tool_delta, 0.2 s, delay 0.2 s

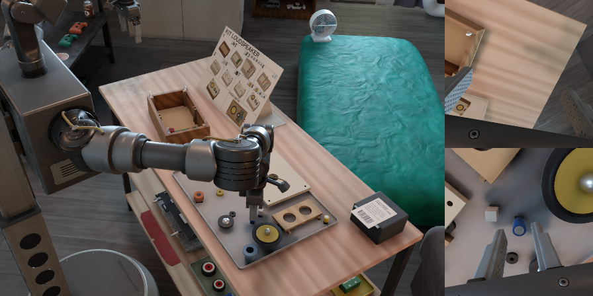R 100 1040 948, 0 100 0, -7 0 -100, 31. L -346 789 1635, 0 100 0, -58 0 81, 110. Base. Camera 1892, 0 64 77, 100 -1 0

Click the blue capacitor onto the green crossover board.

R501501515500500497500 L500500500
